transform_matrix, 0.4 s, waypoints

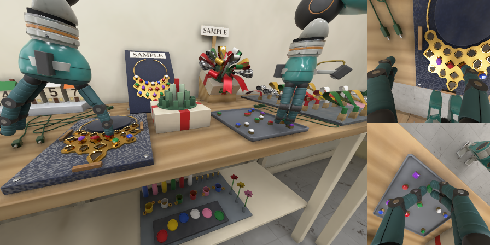R 436 -378 890, 1 0 -100, -69 73 -1, 5, tips 0 -12 146, 12 10 147, -12 11 147. L 479 133 906, 2 20 -98, 2 -98 -20, 126, tips 0 76 145, 12 -74 147, -12 -74 147. Base. Head -16 23. Camera 190 -26 1012, 89 -26 -38, -28 -96 0
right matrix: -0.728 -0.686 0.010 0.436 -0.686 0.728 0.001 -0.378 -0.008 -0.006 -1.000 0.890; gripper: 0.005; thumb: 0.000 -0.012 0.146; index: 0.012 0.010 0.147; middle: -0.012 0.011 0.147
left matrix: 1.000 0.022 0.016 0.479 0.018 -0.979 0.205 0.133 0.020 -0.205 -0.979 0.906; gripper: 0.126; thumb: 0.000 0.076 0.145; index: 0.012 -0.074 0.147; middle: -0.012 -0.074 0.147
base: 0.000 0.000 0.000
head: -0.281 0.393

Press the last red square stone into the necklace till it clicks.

right matrix: -0.796 -0.606 0.004 0.441 -0.606 0.796 0.003 -0.291 -0.005 0.000 -1.000 0.906; gripper: 0.000; thumb: 0.000 -0.009 0.145; index: 0.012 0.009 0.146; middle: -0.012 0.009 0.146
left matrix: 1.000 0.023 -0.001 0.477 0.022 -0.966 0.256 0.136 0.005 -0.256 -0.967 0.911; thumb: 0.000 0.074 0.146
